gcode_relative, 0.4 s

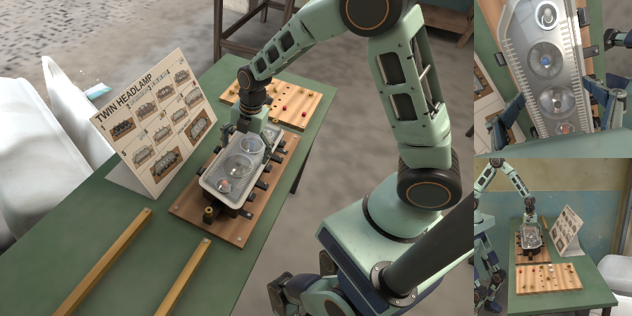R 438 161 76, 0 1 -100, -83 -56 0, 128. Base. Camera -92 542 765, 56 -37 -74, -49 -87 6

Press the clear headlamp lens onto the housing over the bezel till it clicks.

G91 G1 X0.4 Y0.2 Z-8.1 A-0.1 B0.1 C-0.2 S113.0
